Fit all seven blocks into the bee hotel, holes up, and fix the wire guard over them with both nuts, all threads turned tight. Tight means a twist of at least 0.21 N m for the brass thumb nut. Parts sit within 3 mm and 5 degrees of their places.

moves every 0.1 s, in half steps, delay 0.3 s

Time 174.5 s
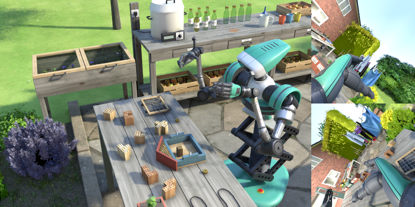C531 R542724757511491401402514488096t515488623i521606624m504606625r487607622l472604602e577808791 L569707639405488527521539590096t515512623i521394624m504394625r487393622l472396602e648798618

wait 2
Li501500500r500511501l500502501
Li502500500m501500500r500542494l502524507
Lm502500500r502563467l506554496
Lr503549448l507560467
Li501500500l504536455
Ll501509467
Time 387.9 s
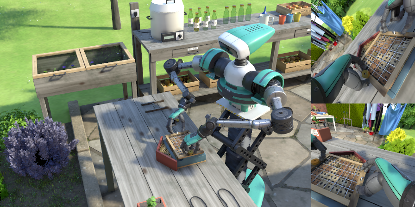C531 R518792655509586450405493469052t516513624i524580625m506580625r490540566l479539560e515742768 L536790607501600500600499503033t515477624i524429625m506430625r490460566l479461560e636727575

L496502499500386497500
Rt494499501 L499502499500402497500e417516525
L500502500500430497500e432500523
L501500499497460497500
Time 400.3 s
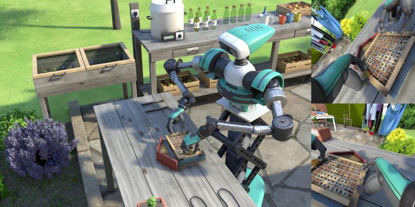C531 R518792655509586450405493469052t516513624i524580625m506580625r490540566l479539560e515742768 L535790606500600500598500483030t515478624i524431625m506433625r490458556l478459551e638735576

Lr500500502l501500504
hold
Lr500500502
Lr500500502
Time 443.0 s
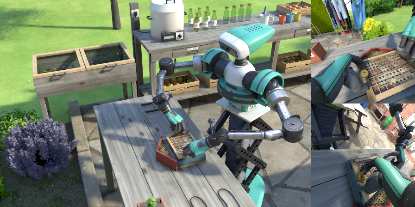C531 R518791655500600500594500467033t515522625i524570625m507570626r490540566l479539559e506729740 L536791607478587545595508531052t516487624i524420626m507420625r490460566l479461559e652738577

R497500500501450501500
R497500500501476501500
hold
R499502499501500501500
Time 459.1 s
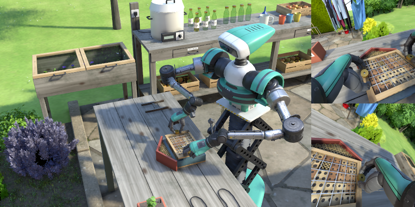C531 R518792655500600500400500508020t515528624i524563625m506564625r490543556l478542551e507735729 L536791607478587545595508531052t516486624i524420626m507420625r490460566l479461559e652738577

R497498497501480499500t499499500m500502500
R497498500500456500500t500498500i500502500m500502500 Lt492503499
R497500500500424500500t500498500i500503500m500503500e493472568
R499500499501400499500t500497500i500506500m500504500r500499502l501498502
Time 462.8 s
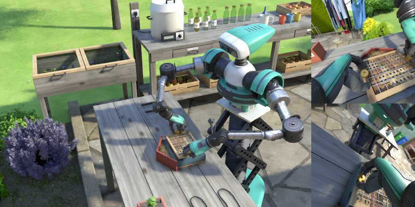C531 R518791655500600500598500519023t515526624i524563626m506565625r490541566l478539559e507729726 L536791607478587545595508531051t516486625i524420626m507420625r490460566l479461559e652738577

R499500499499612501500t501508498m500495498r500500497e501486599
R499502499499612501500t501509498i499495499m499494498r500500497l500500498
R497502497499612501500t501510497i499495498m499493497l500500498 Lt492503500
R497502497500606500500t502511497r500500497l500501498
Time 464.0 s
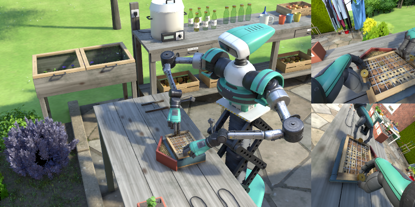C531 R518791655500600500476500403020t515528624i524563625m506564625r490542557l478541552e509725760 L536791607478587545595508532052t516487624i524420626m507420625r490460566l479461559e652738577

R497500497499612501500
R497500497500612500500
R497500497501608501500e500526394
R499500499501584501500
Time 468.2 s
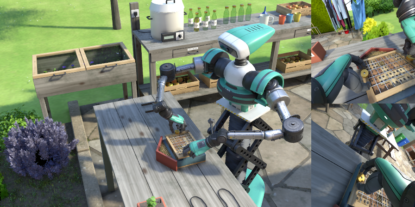C531 R518791655500600500596500527033t515522625i524570625m506571626r490540566l479539560e507729724 L536791607478587545595508531052t516487624i524420626m507420625r490460566l479461559e652738577

R500504500t500506500i500495500m500494500
Rt500502500i500495500m500494500
Rt501500500i500495500m500494500
Ri500497500m500499499
R499502499500508500500t501507498i500499499m500498498r500500499l500500499
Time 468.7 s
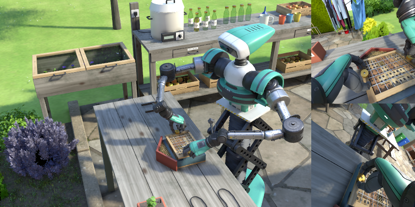C531 R518791655500600500596500527023t514527625i524565625m506565626r490540566l479539560e507729724 L536791607478587545595508531052t516487624i524420626m507420625r490460566l479461559e652738577

R499502499500528500500t501512497i499498499m500496498r500500497l500500498e496496520
R499502499500552500500t501515497i499496499m500494498l501500497 Lt491503500
R500500500500582500500t502513497i499495499r500500497
R500502500500606500500r500500497l501501497e495496597
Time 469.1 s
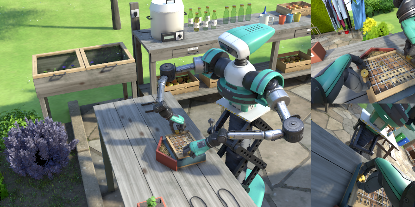C531 R518792655500600500597500523022t514527624i524563625m506564625r490540566l478539559e507729726 L536791607478587545595508532051t516486624i524420626m507420625r490460566l479461559e652738577

R500502500500616500500i499495498r500500497
R499502499500614500500r500500497l500500498
R499502499497608500500r500500497l500500498e512482586
R499502499499602501500
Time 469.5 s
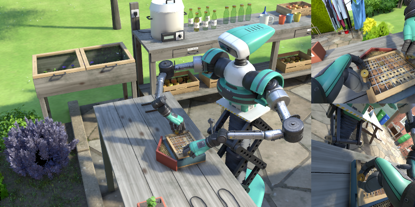C531 R518792655500600501592501462020t514528624i524563625m507563625r490540562l479540555e506728743 L536791607478587545595508531052t516487625i524420626m507420625r490460566l479461559e652738577

R499502499499592501500r499501498l500501498 Lt492503499
R499504499499584501500
R499502499500580500500e506498524
R500502497500582500500r500501499l500501499e505530515
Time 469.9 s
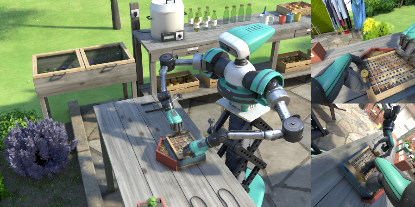C531 R518791655500600501541501409020t514528624i524564625m507563625r491540558l479540553e508724757 L536791607478587545595508531051t515486625i524420626m507420625r490460566l479461559e652738577

R500502497500586500500e506556505
R499502499499594501500e503564487
R497502497499606501500r500501499
R497500497499608501500
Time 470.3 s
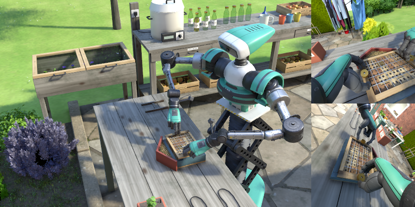C531 R518792655500600501485501401020t514528624i524564625m507563625r490541557l478541552e509729760 L536791607478587545595508531052t516487624i524420626m507420625r490460566l479461559e652738577

R497500497499590501500
R497500497501562501500
R499500499501532501500
hold
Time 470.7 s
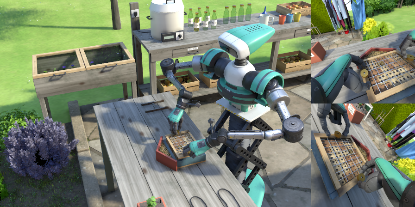C531 R518792655500600499424500435020t514528624i524564625m507563625r490542556l478542551e508738750 L536791607478587545595508532052t516487624i524420626m507420625r490460566l479461559e652738577

hold
R497500497501522499500
R497500497501544499500 Lt492502500
R499500499500556500500e502514443
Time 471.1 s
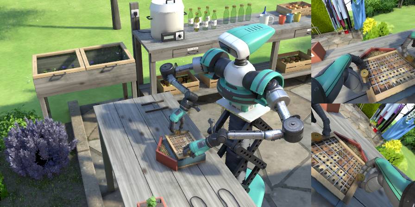C531 R518792655500600499412499452020t514528624i524563625m507563626r490542556l478542551e508740746 L536791607478587545595508532052t516487624i524420626m507420625r490460566l479461559e652738577

R499500499501554501500
R499500499501534501500
hold
hold
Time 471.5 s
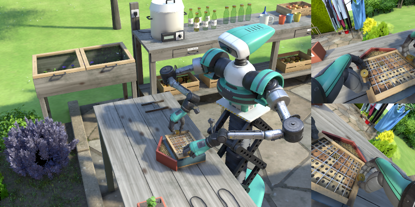C531 R518792655500600499402500480020t513528624i524563625m507564626r490542556l478542551e508742737 L536791607478587545595508532051t516486624i524420626m507420625r490460566l479461559e652738577

Rt504509498i500496499m499495498
R499498499500496500500t501503500i500499500m500498500
R499498499500472500500t500499500i500501500m500501500
R499498499501444499500t500499500i499501500m500501500 Lt492503500
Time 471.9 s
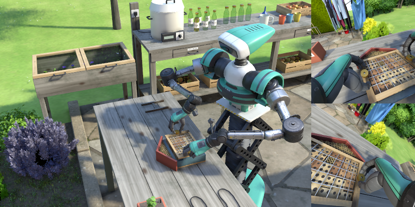C531 R518792655500600500401499490020t513528624i524563625m507564626r490542556l478542551e509743735 L536791607478587545595508531051t516486624i524420626m507420625r490460566l479461559e652738577

R499498499501424499500t500499500i500502500m500502500
R499500499500416500500t500498500i500502500m500503500e501468581
R499500499500418500500t500495500i500505500m500507500r500499501l500499501
R499500499499428499500t501496499m500505499r500497503l500498504
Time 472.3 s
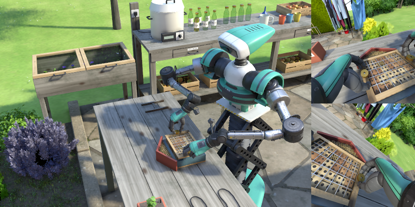C531 R518791655500600500407500464024t513526625i524565625m506565626r490542556l478542551e508740744 L536791607478587545595508531052t516487624i524420626m507420625r490460566l479461559e652738577

R499500499499456499500t502498499r500499506l500499503
R499500499499482499500t502500500r500500505l501499505 Lt493503500
Ri500501500r500500503l501499504
Rr500500502l501499504
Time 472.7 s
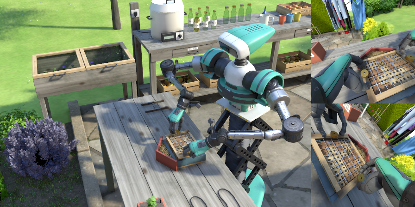C531 R518791655500600500439500421033t513522624i524570625m506571625r490540559l478540554e509735756 L536791607478587545595508531052t516487625i524420626m507420625r490460566l479461559e652738577

R500502500t500503500i500498500m500498500r500500504
R500504500t500505500i500496500m500495500r500500503 Lt492503499
R499506499t500505500i500496500
R499504499t500504500i500496500m500495500
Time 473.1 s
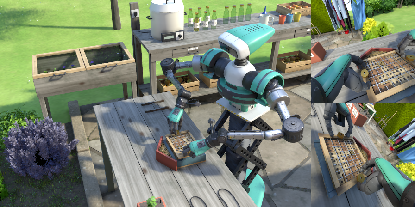C531 R518791655500600499441499419033t515522624i524571625m506571625r490540563l479539559e509735757 L536791607478587545595508531052t516487625i524420626m507420625r490460566l479461559e652738577

Rt500499500i500496500m500495500
Ri500495500m500495500
R499500499500504500500i500495500m500495500
R499500499500516500500t500502500i500499500m500499500
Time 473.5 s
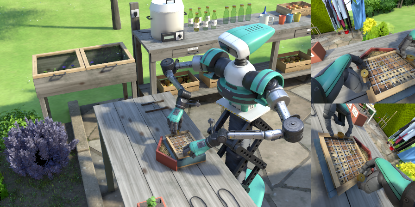C531 R518792655500600499441500419024t515526625i524565625m506565625r490540566l479539559e509736757 L536791607478587545595508531052t516487624i524420626m507420625r490460566l479461559e652738577

R500500500500532500500t501509498i499498499m500497498r500500499l500500499
R500500500500544500500t501516496i499494498m499494497r500500497l500500498 Lt492502500
R499500499500550500500t502519495i499491497m499491496l501500497e493510454
R499500499501550501500m499490496r500500497
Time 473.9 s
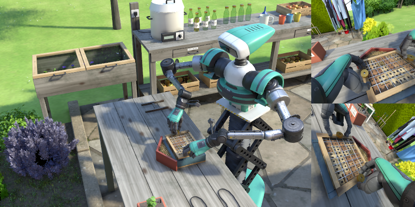C531 R518792655500600499435499424023t515525625i524563626m507563626r490540566l479539559e509737755 L536791607478587545595508532052t516487624i524420626m507420625r490460566l479461559e652738577

R499500499501542501500t504515496i498493498r500500497l501501497
R497500500500526500500t505517496i498493498m500489496r500500497
Rt506518495i498492497r500500497l500500498
Rr500500497l500500498
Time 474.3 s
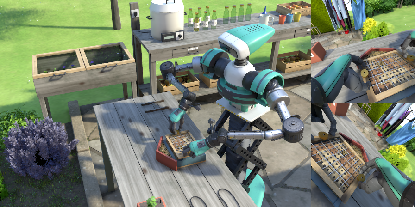C531 R518792655500600500414499450019t512528624i524561625m506563625r490540562l479539556e508739746 L536791607478587545595508532051t516486624i524420626m507420625r490460566l479461559e652738577

Rm499489495l500500498
R499500499503502500500
R499500499501512499500t506518495r499501499l500501499
R499500501500522500500
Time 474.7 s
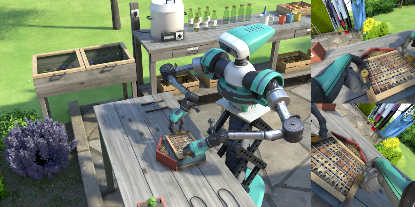C531 R518792655500600499410499456019t513528624i524561625m507563626r491540559l479540553e508740745 L536791607478587545595508532052t516486624i524420626m507420625r490460566l479461559e652738577

R499500501500528500500
R499500501500526500500t506518495r500501499l500501499
R500500500500518500500
hold
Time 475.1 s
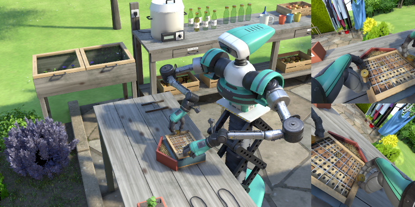C531 R518792655500600499406500466019t513528624i524561625m506563625r490541557l479541552e508741741 L536791607478587545595508532052t516487624i524420626m507420625r490460566l479461559e652738577

Rt507518495i498493498r500502499
hold
R499500501500502500500
R499500501500512500500
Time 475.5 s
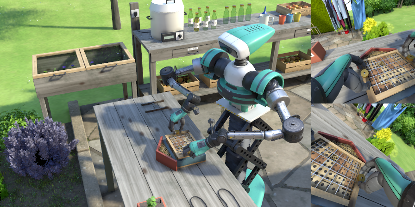C531 R518792655500600499403500476019t513528624i524561625m506563625r490542556l478541551e508742739 L536791607478587545595508531052t516487624i524420626m507420625r490460566l479461559e652738577

R499500501501522499500 Lt491502500
R500500500501528499500e502504470
R500500500500528500500
R499500501501518501500
hold
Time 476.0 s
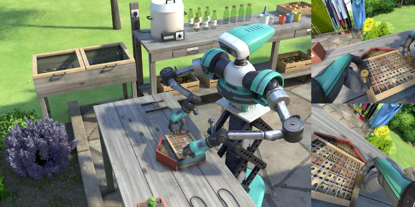C531 R518792655500600500401500486019t514528624i524561625m506563625r490543556l478541551e509743736 L536791607478587545595508532052t516487624i524420626m507420625r490460566l479461559e652738577

hold
R499500501500514500500
R499500501500524500500e501496477
R500500500500530500500e498486472
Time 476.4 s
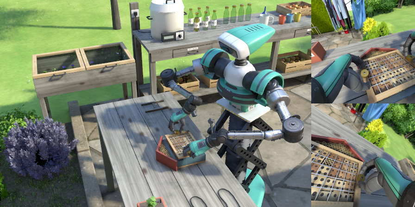C531 R518792655499600500400499496019t514528624i524561625m506563625r490543556l478541551e509744733 L536791607478587545595508532052t516486625i524420626m507420625r490460566l479461559e652738577

R499498501501528499500e497480473
R499500501501518499500t509518495i498492497m500488495
R499500501500508500500 Lt491503499
hold
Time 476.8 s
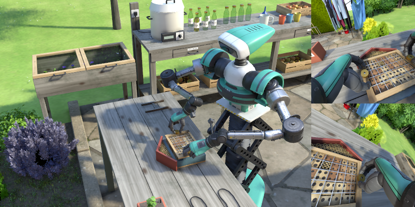C531 R518792655499600500401499512019t513528624i524561625m506563625r490543556l478541551e509742728 L536791607478587545595508532052t516487625i524420626m507420625r490460566l479461559e652738577

hold
Rt507514496i498494498m499491496
Rt502505499i499497499m500497499
Rt499500500i500499500m500502501
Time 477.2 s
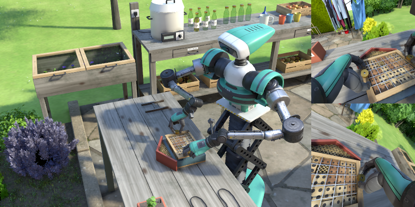C531 R518792655499600500401500517019t513528624i524561625m507563625r490543556l478541551e509742728 L536791607478587545595508532052t516487624i524420626m507420625r490460566l479461559e652738577

Rt499499500i501500500m500503501
R500500497t499499500i500501500m500503500
Rt500498500i500502500m500503500
Rt501495500i500506500m500507500r500499501l500499501 Lt491502500
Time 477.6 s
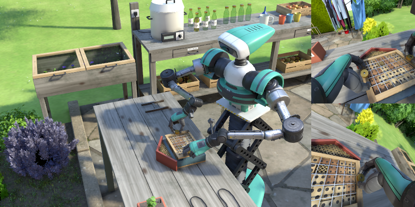C531 R518792655499600500401500517022t513526624i524563625m507563626r490543556l478541551e509742728 L536791607478587545595508531052t516487624i524420626m507420625r490460566l479461559e652738577

Ri500507500r500499502l501498503
Rt501498500r500498506l501498505
Rt501500500i499502500r500499504 Lt492502499
hold
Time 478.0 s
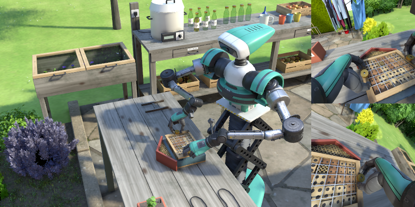C531 R518792655500600500402500517033t513522624i525569625m507570626r490542557l478540552e509742728 L536791607478587545595508532052t516486624i524420626m507420625r490460566l479461559e652738577

Rr500498503l500500502e499490499
R500498497r500498503
Rr500499503l500500502
Rl500500502
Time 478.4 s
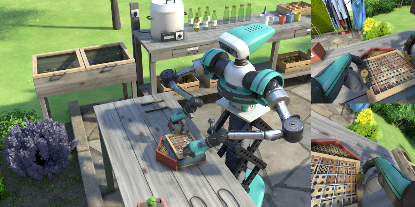C531 R518792655500600500402500517034t514522624i524571625m507571626r490540562l479539556e509741728 L536791607478587545595508532052t516487624i524420626m507420625r490460566l479461559e652738577

Rr500501501 Lt492502500
Rr500501501
R499500499501494499500t501501500r500501501e496488502
R499500499501466499500e487460523
R497498500500432500500
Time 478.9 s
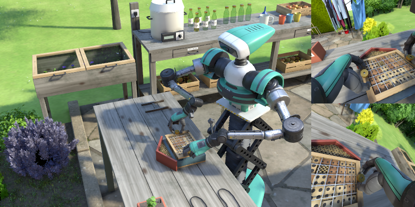C531 R518791655500600500402500517034t514522624i524571625m507571626r490540565l478539559e509740727 L536791607478587545595508532052t516487624i524420626m507420625r490460566l479461559e652738577

R497498500500406500500
R500502500500396500500
R499500499500400500500
R499500499500412500500
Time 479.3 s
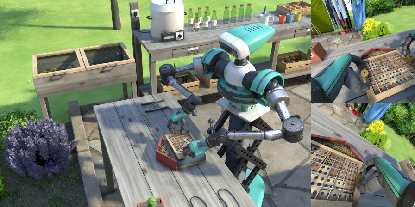C531 R518791655500600500403500476034t515523624i524571625m507571626r490540566l478539559e506733737 L536791607478587545595508532052t516487624i524420626m507420625r490460566l479461559e652738577

R499498499499444499500 Lt492502500
hold
hold
R498502496500500500500
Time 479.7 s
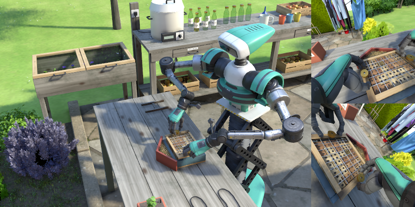C531 R518791655500600500433500426034t515523624i524571625m507571626r490540566l478539559e508730753 L536791607478587545595508531052t516486624i524420626m507420625r490460566l479461559e652738577

hold
Rt500503500i500497500m500496500
R499502499t500505500i500495500m500494500
R499504499t500505500i500495500m500494500
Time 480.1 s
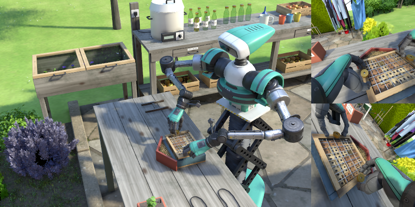C531 R518791655500600500435500424034t515523624i524571625m507571626r490540566l478539559e508730754 L536791607478587545595508532051t516486624i524420626m507420625r490460566l479461559e652738577

Rt500505500i500495500m500494500
Rt500499500i500495500m500494500
Ri500494500m500499500
R499502499500502500500i500494500
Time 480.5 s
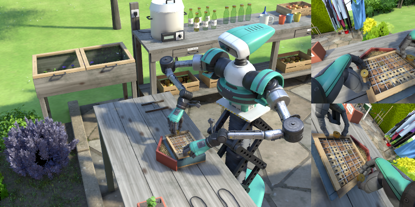C531 R518792655500600500434500424023t515527625i524565626m507565626r490540566l478539559e508730754 L536791607478587545595508531051t516486624i524420626m507420625r490460566l479461559e652738577

R500502500500516500500t500510498i500497499m499495498
R500500500500532500500t501517496i499496498m499492497r500500497l501500497e495502472
R499500499500546500500t501515497
R499500499500550500500t503515496i498493497m500491496r500500497
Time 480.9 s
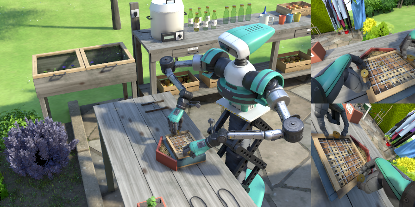C531 R518792655500600500431499427022t515526624i524561626m507563626r490540566l478539559e508731753 L536791607478587545595508532051t516486624i524420626m507420625r490460566l479461559e652738577

R499500499500548500500t504515496r500500497l501501498
R499500499500542500500t506517495i498492497m500491496l501501498
R499500499500526500500t507519494i498491497m499490496r500500497l500500498
R500498497t508520494r500500497l500500498
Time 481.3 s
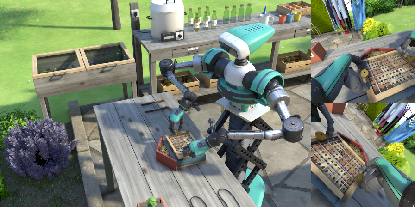C531 R518792655500600499411500454019t512528624i524562625m506562625r490540562l479539556e507733745 L536791607478587545595508531051t516486624i524420626m507420625r490460566l479461559e652738577

Rt510520494l500500498
Rr499501498l500501498
R500500497500502500500
R500500497500512500500e499496483 Lt492503500
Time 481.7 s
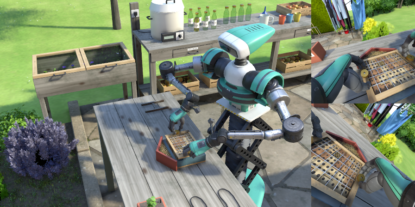C531 R518792655500600499407500464018t510529624i524562625m506562625r491540558l479540553e507734742 L536791607478587545595508531051t516486624i524420626m507420625r490460566l479461559e652738577

R499498499501524499500t511520494i498490497r500501499l500501499
R500498497501530499500
R500500497500528500500
R500500497500518500500t513521494r500501499
hold
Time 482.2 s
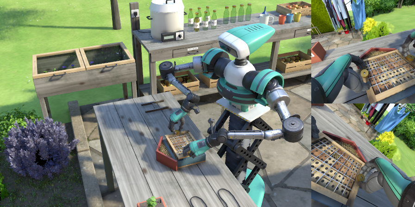C531 R518792655500600500404500474018t510529624i523561625m506562625r490541557l478541551e506734738 L536791607478587545595508531052t516487625i524420626m507420625r490460566l479461559e652738577

Rt515521494r500501499
hold
R500500497500504500500
R500500497500514500500
